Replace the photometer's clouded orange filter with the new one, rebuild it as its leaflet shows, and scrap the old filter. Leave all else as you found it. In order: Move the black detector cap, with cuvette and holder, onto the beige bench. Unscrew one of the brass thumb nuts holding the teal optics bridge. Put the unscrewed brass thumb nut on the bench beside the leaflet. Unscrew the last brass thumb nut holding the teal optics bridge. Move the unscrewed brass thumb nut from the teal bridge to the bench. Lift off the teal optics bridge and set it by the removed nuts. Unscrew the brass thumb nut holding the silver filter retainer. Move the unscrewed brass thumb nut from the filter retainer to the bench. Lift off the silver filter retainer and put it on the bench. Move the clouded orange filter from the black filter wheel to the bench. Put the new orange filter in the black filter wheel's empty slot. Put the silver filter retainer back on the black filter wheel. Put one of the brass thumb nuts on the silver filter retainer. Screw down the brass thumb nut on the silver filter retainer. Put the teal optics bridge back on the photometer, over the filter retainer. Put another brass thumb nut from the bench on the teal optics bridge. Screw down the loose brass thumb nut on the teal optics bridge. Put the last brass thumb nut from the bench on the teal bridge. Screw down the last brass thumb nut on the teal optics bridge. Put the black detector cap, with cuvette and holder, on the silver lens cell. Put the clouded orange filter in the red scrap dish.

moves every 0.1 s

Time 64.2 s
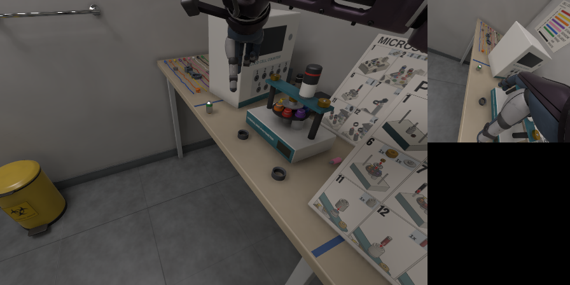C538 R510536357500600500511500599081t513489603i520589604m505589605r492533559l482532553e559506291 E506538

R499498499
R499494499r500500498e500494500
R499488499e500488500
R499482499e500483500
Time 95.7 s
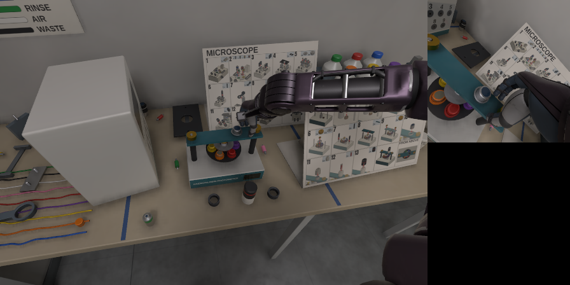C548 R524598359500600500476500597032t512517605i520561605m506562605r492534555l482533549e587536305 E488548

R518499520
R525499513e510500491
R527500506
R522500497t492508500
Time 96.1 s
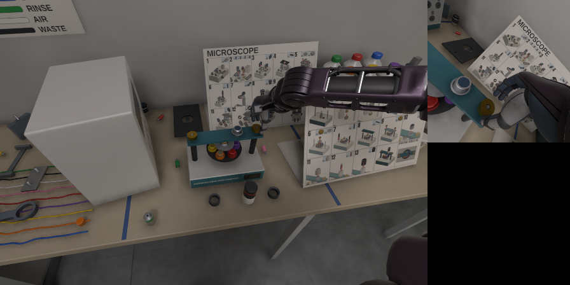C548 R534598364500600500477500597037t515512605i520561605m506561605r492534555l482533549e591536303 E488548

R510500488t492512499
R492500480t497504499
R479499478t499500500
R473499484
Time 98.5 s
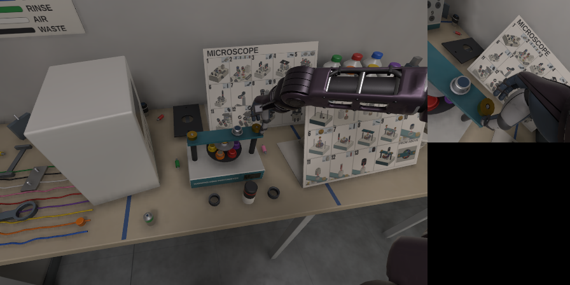C548 R534598364500600500477500597037t515512605i520562605m505562605r492534555l482533549e591537303 E488548

R509501488t492512499
R492500480t498503500e503498496
R481499479
R483499492t501498500
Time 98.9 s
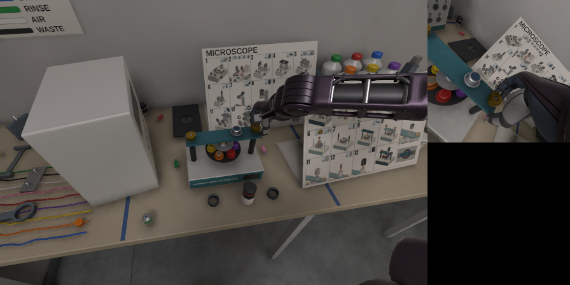C548 R531598357500600500477500597034t512518604i520566606m505562605r492534555l482533549e593537300 E488548

R490500505
R496499506i500496499
Ri500499500m500499500
R499499500
Ri500501500
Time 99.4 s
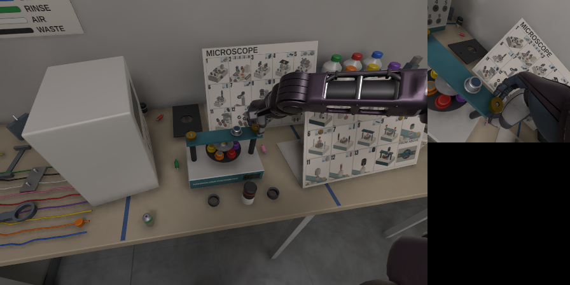C548 R529598359500600500476500597033t512517604i520561605m505562605r492534555l482533549e591536302 E488548

R499500498
R501500493
R500500488
R490499489
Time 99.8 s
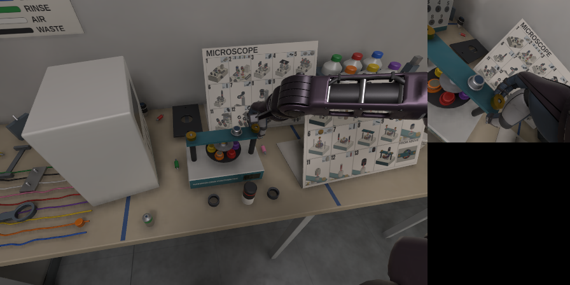C548 R529598357500600500476500597035t512517604i520563605m505565606r492534555l482533549e592537301 E488548

R479499493
R480500502m501494498
R491499513m500495499
R506499519m500499500e497497502
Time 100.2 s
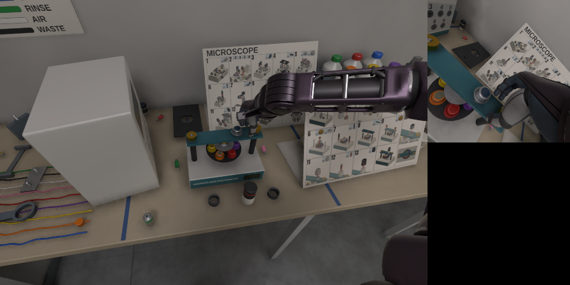C548 R524598359500600500476500597032t512517604i520562605m505561605r492534555l482533549e587536305 E488548

R518500519
R524499513
R527500506
R522500497t492509500
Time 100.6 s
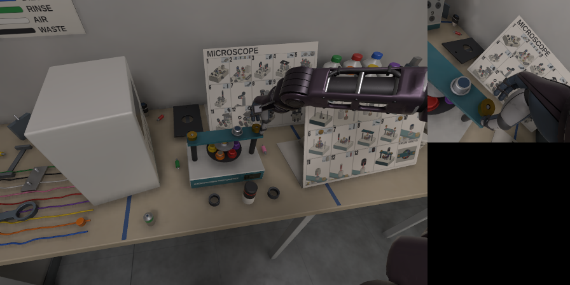C548 R532598364500600500476500597041t518508605i520562605m505561605r492534555l482533549e591537303 E488548

R510500488t492512499
R492499480t498504500
R479499478t499500500
R473500484t501498500e489495510
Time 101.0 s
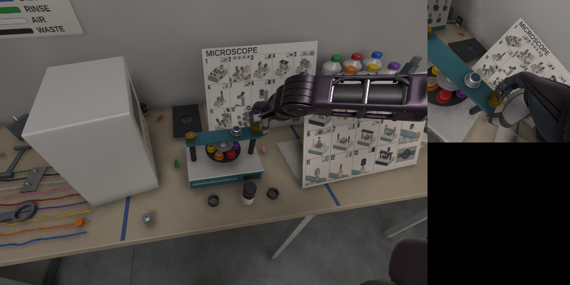C548 R529598356500600501477499597035t512518604i520566605m505566606r492534555l482533549e593538300 E488548

R473500492i500495500e485493513
R480500502e484495513
R491499513i500499500m500496499
R506500519m500499500
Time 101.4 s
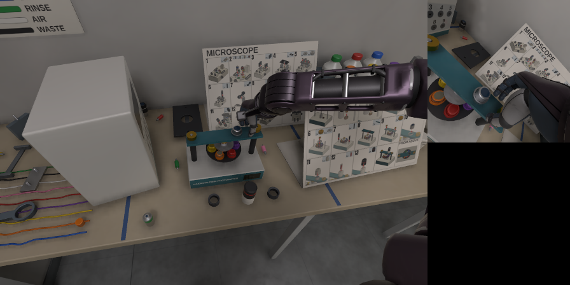C548 R523598359500600500476500597032t512517604i520561605m505561605r492534555l482533549e587535305 E488548

R518500519
R525500513
R527499506
R522500497t492508500
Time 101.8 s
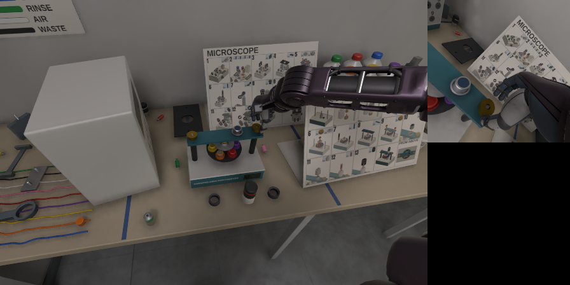C548 R532598364500600500476500597041t518508605i520561605m505561605r492534555l482533549e591537303 E488548

R510501488t491512499
R492500480t497504500
R479498478t499500500e496495503
R473499484e488492510
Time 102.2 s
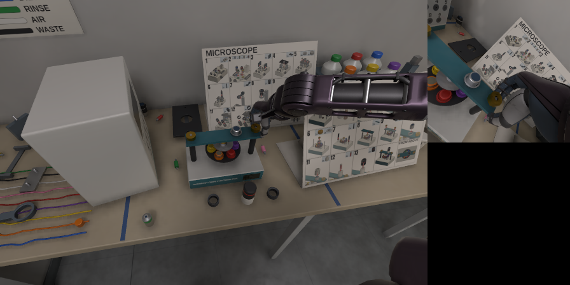C548 R529598356500600500477500597036t511518604i520566606m505565606r492534555l482533549e593537300 E488548

R472500492t501499500
R479500502
R491498513t501500500
R506499519
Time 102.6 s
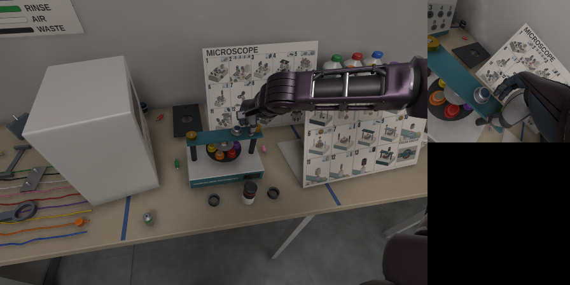C548 R523597358500600500476500597032t512517604i520562605m505562605r492534555l482533549e587535305 E488548

R518500520
R525500513
R527500505t494503500
R523500497t488508500
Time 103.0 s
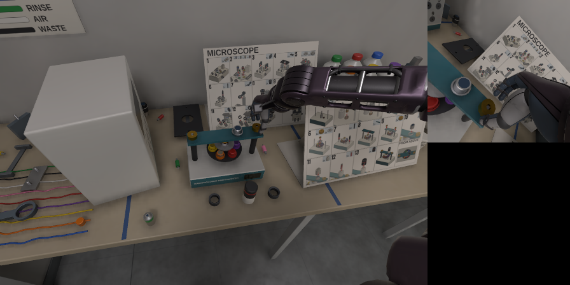C548 R534597364500600500477500597038t516511605i520562605m505562605r492534555l482533549e591537303 E488548

R511500488t490512499
R492500480t498504499e504496495
R479498479t501500500e496495503
R472499485e490496510
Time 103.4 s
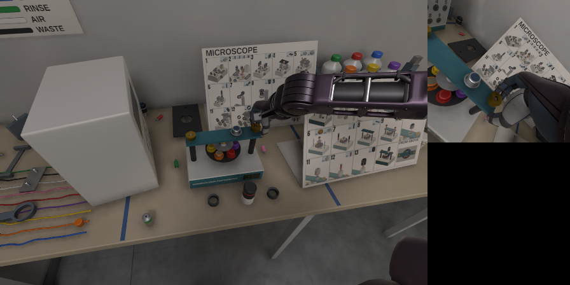C548 R531597357500600500477500597033t511518604i520566606m505562605r492534555l482533549e592536300 E488548

R472500492e485496514
R480500501e486495512
R491499512
R506499519
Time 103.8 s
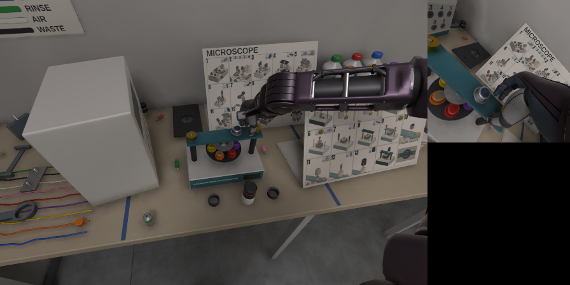C548 R523598359500600500476500597032t512517605i520562605m505562605r492534555l482533549e587535305 E488548

R518500520
R524500513
R527500506
R523500497t491507499
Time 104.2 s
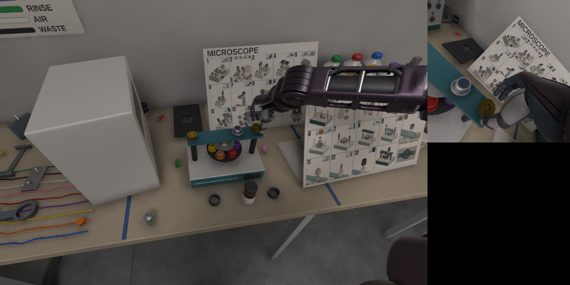C548 R534597364500600500477500597037t516512605i520562605m505562605r492534555l482533549e591537303 E488548

R511500488t490512499
R492499480t497504499
R480498480t499500500
R483499493t501499500
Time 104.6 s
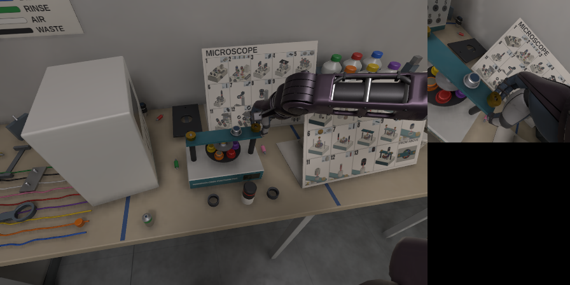C548 R530597357500600500476500597034t511518604i520565606m505564606r492534555l482533549e593537300 E488548

R491501505e492495507
R496500506t501499500
hold
hold
hold
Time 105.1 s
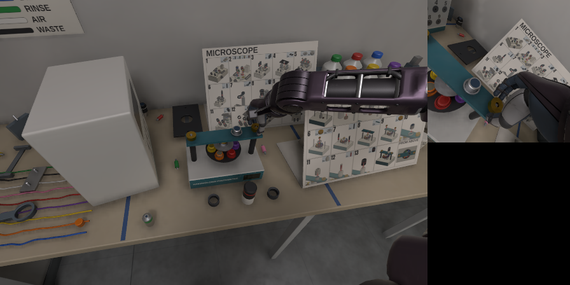C548 R529597359500600500476500597032t512517604i520562605m505562605r492534555l482533549e591536302 E488548

R501500492
R500500486
R490500488
R479500493
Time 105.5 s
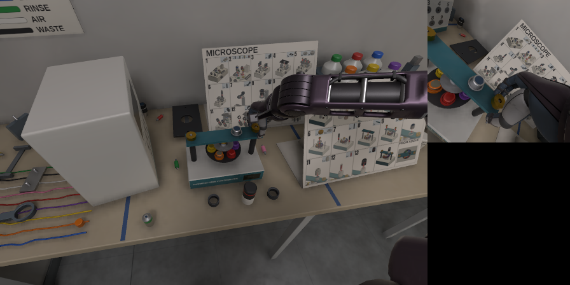C548 R528598356500600500477500597036t512517604i520563605m505568606r492534555l482533549e591536301 E488548

R480500502m500493498
R490499513
R506500519m500499500
R518500520
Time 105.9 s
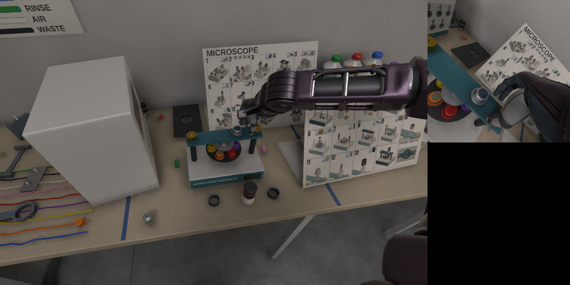C548 R525598360500600500476500597032t513517604i520562605m505561605r492534555l482533549e587536305 E488548

R525499513m500501500e510501491
R527499506m500501500
R522500497t492509500
R509500488t492512499
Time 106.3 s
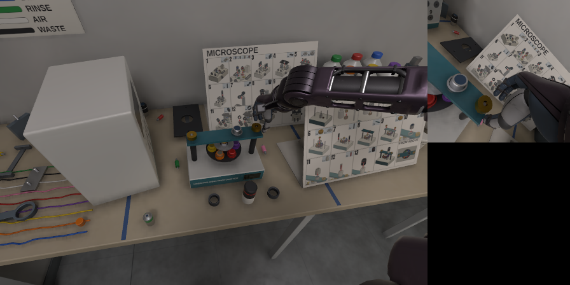C548 R534598363500600500477500597035t514514605i520562605m505562605r492534555l482533549e592537301 E488548

R492499480t498503500e506506495
R480498478e499505502
R473499484
R472500492t501499500
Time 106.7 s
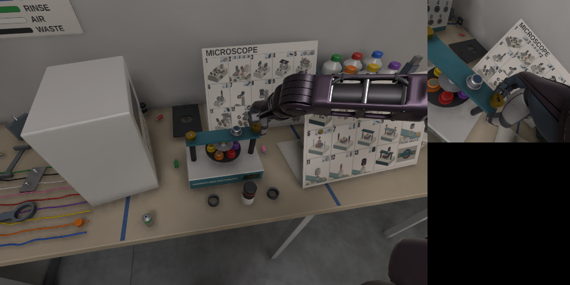C548 R528597356500600500477500597035t512518605i520564606m504567606r492534555l482533549e592538301 E488548

R479500502m501494499
R491500512
R506500519m500499500
R518499520
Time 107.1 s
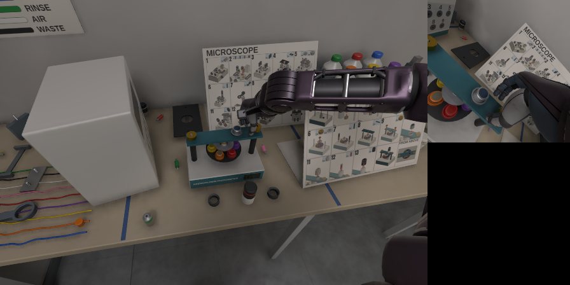C548 R523597359500600500476500597032t513517605i520562605m505561605r492534555l482533549e588537305 E488548

R525499514
R527499506t494503500
R522500497t489509499
R510500488t491512499e510499489
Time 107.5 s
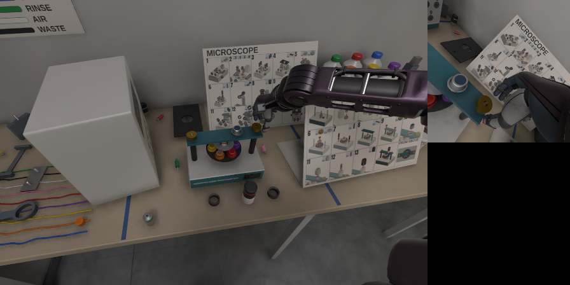C548 R534597363499600500477500597035t513514605i520562605m505562605r492534555l482533549e593539301 E488548

R492500480t498503499
R479499478t501500500
R473499484t502498500
R473500492
